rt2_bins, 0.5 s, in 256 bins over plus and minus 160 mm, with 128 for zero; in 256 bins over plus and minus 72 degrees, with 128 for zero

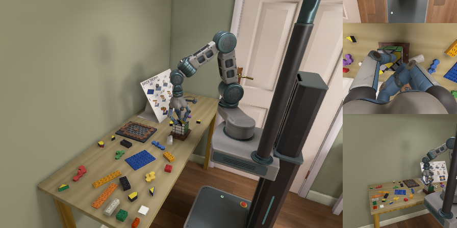R 393 -12 121, -10 -9 -99, 69 71 -13, 34, tips 0 -26 157, -23 0 97, 0 27 157, 14 0 131. Base. Camera 29 944 701, 35 -81 -47, -91 -42 4

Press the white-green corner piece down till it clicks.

0 131 129 117 127 129 128 201 128 128 128 128 128 128 128 128 128 128 128 128 128 128 128
